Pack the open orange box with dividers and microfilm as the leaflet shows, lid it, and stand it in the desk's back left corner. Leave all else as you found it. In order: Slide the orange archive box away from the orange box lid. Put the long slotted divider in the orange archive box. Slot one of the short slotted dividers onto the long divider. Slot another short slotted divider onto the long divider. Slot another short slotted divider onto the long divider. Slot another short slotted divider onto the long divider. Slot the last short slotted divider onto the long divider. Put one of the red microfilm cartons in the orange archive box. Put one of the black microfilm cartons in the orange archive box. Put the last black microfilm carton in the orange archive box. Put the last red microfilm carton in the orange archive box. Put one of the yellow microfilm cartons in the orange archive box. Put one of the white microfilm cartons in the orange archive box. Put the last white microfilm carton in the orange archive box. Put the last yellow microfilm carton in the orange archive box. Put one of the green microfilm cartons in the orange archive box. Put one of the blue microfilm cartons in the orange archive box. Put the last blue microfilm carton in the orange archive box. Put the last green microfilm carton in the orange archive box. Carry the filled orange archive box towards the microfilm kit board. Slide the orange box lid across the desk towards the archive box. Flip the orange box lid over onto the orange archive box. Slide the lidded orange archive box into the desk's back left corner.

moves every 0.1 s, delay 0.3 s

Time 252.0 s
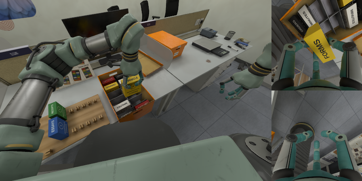C552 R619595323499600498564499423028t500478647i519511647m481511647e639538256 L494584333498600501453498588043t500539647i520485644m481485645e428543319 E490552

hold
hold
Li499510498
hold
hold
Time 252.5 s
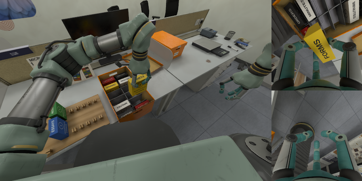C552 R618595323499600498564499423028t500478647i519511647m481511647e639538256 L501584335499600502448498585043t500539647i520485644m481485645e434543320 E490552

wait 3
L497498498
hold
Lt500482495m503513496
hold
hold
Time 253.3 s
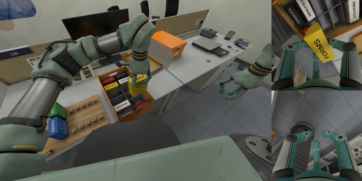C552 R619595323499600498564499423028t500478647i519511647m481511647e639538256 L501584335499600502448498586043t500539647i520486644m481485645e434543320 E490552

L500508497501498500500
L501521497503497500500
L501539497
L500552498
L499558498e497538498
L499558497e498536497
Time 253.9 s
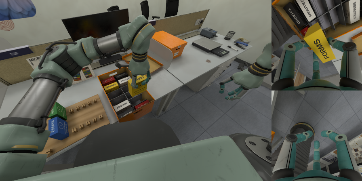C552 R619595323499600498564499423028t500478647i519511647m481511647e639538256 L500586335499600502447498585043t500539647i520486644m481486644e434544320 E490552

L500554497e498534496
L500549496e500535495
L500545496i500510499m503513497e502532495
L500540497500501499500e500526495
L500535498e499518496
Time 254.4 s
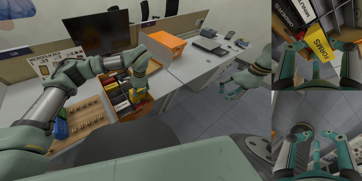C552 R619595323499600498564499423028t500478647i519511647m481511647e639538256 L501608334499600504446496584043t500539647i520486644m481486644e433558319 E490552

L499530499e500513497
L499524498e500513497
L499518498e502510498
L499511498e501509498
hold
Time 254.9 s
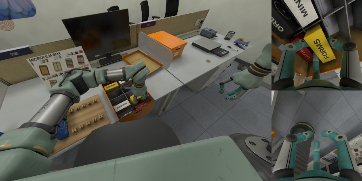C552 R619595323499600498564499423028t500478647i519511647m481511647e639538256 L501624334500600504447497585043t500539647i521486645m481486645e432568317 E490552

hold
hold
hold
L500499499t500491498i499504499m502505499
Lt500499500i500500501m501500500
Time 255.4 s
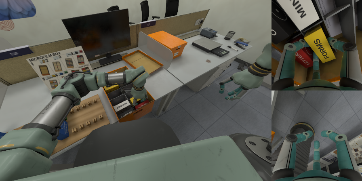C552 R619595323499600498564499423028t500478647i519511647m481511647e639538256 L501629334500600504447497585043t500540647i521486645m481486645e432571317 E490552

Lt500501500i501499500m499499500
Lt500502500i503499500m497499500
Lt500503500i504498500m495499500
Lt500507500i513493501m487495501
Lt500507499i517490501m484494501
Lt500504499i518489501m486494501
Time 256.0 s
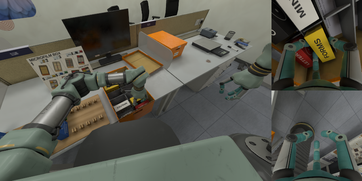C552 R619595323499600498564499423028t500478647i519511647m481511647e639538256 L501629334500600504447497585046t500543647i522486645m481484645e432571317 E490552

Lt500498499i516489500m488495500
Lt500494500i513490500m491497501
Li509491500m495498501
hold
L500493498i500497500m499498500
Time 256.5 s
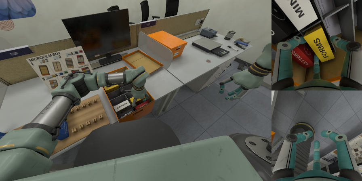C553 R619595323499600498564499423028t500478647i519511647m481511647e639538256 L501629334500600504447497585073t500549646i538481646m464478646e432571316 E490552

L500484497i498498500m500498500
L500472497i496499501
L500463498i494500501m502499500
L499453499498500500500i493500501m502501500
L497443499497500500500i494501500
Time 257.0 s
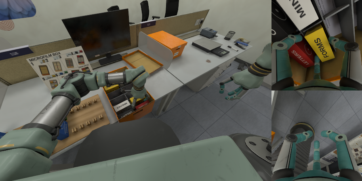C553 R619595323499600498564499423028t500478647i519511647m481511647e639538256 L501628334500600504447497585079t500544647i546474646m460478647e432570317 E490552

L487442498496503500500i496503500
L470452496497509500500i498503500
L451468493498516500500i499503500
L436483491499521500500
L428493490499523500500
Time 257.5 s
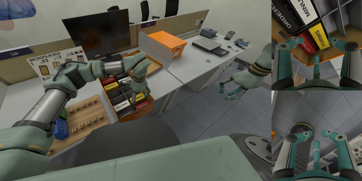C552 R619595323499600498564499423028t500478647i519511647m481511647e639538256 L500611334500600502447498585073t500544647i538475647m462478647e431558319 E490552

L425499489499524500500
L424501489500524500500e431496471
L424502489500524500500
L424502488500524501500
L424502489500524501500
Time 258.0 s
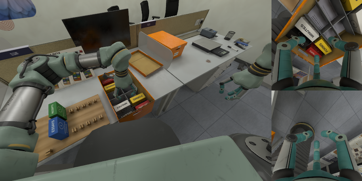C552 R619595323499600498564499424028t500478647i519511647m481511647e640538256 L478603331500600500470500595072t500544647i538478647m462478647e410550314 E490552

L424501489500524501500
L424502489500524500500
L423501488500525500500
L423502488500525500500
L424502488500525500500
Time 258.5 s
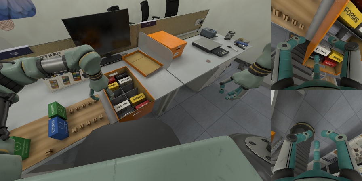C552 R619595323499600498564499423028t500478647i519511647m481511647e640538256 L450604328500600500501500600072t500544647i538478647m462478647e385548300 E490552

L424502488500524500500
L424502489500524500500
L423502489500524501500
L423502489500525501500
L424502489500525501500
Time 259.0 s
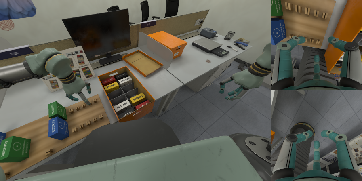C552 R619595324499600498564499423028t500478647i519511647m481511647e640538257 L421605324501600500533499594072t500544647i538478647m462478647e366545279 E490552

L424501489500525500500
L424502489500525500500
L426503489500525500500
L431508489500525501500
L443513491500523501500
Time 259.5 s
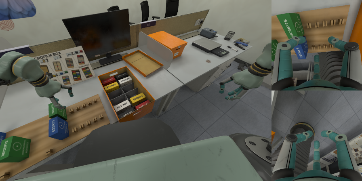C552 R619595324499600498564499423028t500478647i519511647m481511647e640538257 L392606320500600500561500579072t500544647i538478647m462478647e356543260 E490552

L459519493500519501500
L476519496500514501500
hold
L496506498
hold
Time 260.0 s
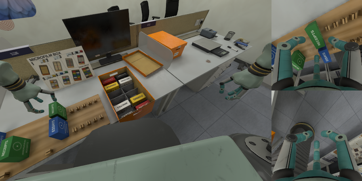C552 R619595324499600498564499423028t500478647i519511647m481511647e640538257 L368610317501600500583500556072t500544647i538478647m462478647e353544249 E490552

hold
hold
hold
hold
hold
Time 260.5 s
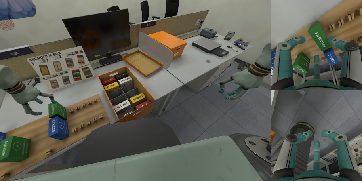C552 R619595324499600498564499423028t500478647i519511647m481511647e640538257 L365613317500600500586500550072t500544647i538478647m462478647e353545248 E490552

hold
L501499500
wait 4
L501507499500499499500
L502514500
L502521500500498499500
L502523501
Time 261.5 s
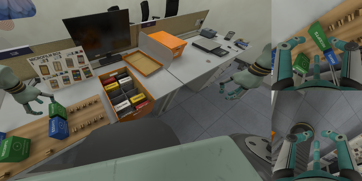C552 R619595324499600498564499423028t500478647i519511647m481511647e640538257 L365614317500600500586500551072t500544647i538478647m462478647e353545248 E490552

L501523500
L501522500
L500521499
L500518499
L500513498
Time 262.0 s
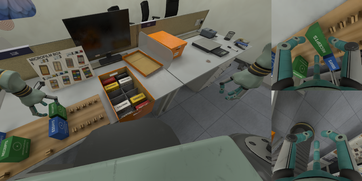C552 R619595324499600498564499423028t500478647i519511647m481511647e640538257 L366622317501600500585500552072t500544647i538478647m462478647e353548249 E490552

L500507499
hold
hold
hold
Lt500496500i496502500m504502500
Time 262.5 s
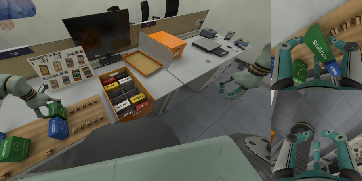C552 R619595324499600498564499423028t500478647i519511647m481511647e640538257 L366628317501600500585499552072t500544647i538478647m462478647e354550250 E490552

Lt500495500i495503500
Lt500495500m505503500
Lt500495500i495503500m505503500
Lt500495500i495503500m505503500
Lt500499500i499501500m505503500
Lm505503500
Lm505504499
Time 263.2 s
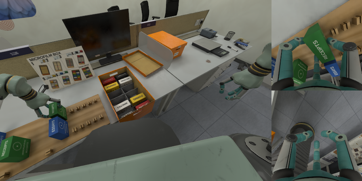C552 R619595324499600498564499423028t500478647i519511647m481511647e640538257 L366628317501600500585499552062t500539647i533480647m466480647e354550250 E490552

Lm505504499
Lm505504499
hold
Lt500494499i493504498m506504498
Lt500488497i486508496m511508496
Lt500484495i482511493m516511493
Li487510495m514511494
Lt500483495i492510496m511512494
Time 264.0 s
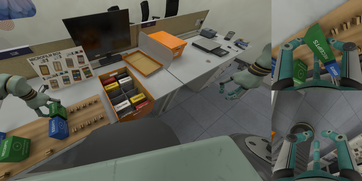C552 R619595324499600498564499423028t500478647i519511647m481511647e640538257 L366628317501600500585499552056t500539647i532481647m472482647e354550250 E490552

Lt500484496i496510498m507513496
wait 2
L500489499i496511498m505514496
L500479499
L500466499
L500456499i498511497m505514496
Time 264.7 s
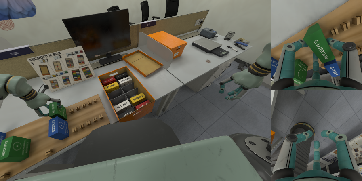C552 R619595324499600498564499423028t500478647i519511647m481511647e640538257 L366628317501600500585499552045t500538647i522484645m479484645e354550250 E490552

L500444499
L501434499m504514496
L504428501
L510429503500502500500t500482495i499510498m503514497e503473506
L520441507500508500500e505474513
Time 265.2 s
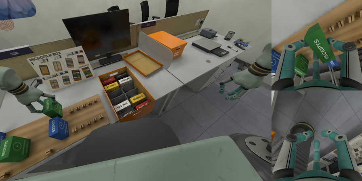C552 R619595324499600498564499423028t500478647i519511647m481511647e640538257 L366614317501600500585499552045t500539647i522486645m479485645e353547249 E490552

L531457511500516500500i500511498
L541472515499522500500
L548482518499525500500
L553487520500526500500
L558489521500526499500
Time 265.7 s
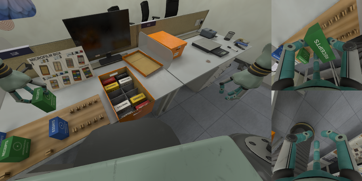C552 R619595324499600498564499423028t500478647i519511647m481511647e640538257 L372592320501600501590499544045t500540647i523486645m479486645e354538250 E490552

L562490523500525499500
L566491524500524499500
L567492525500523499500
L566494524500522499500
L558495521500523499500
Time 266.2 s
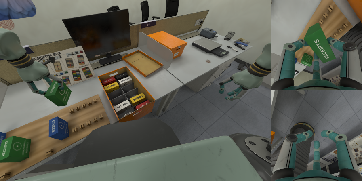C552 R619595324499600498564499423028t500478647i519511647m481511647e640538257 L393587328501600500599499512045t500540647i523486645m479486645e359533264 E490552

L550496518500524499500
L544496516501525499500
L542497515501526499500
L542497515501526499500
L544497516500526499500
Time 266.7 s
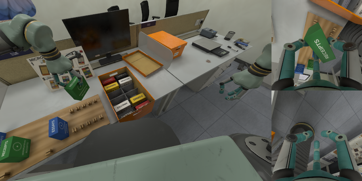C552 R619595324499600498564499423028t500478647i519511647m481511647e640538256 L416585337501600499598499481045t500540647i523486645m479486645e370529281 E490552

L545497517500526499500
L546498517500526499500t500481494i500510498
L547498517500527499500
L549498518501527499500
L550498518501526500500
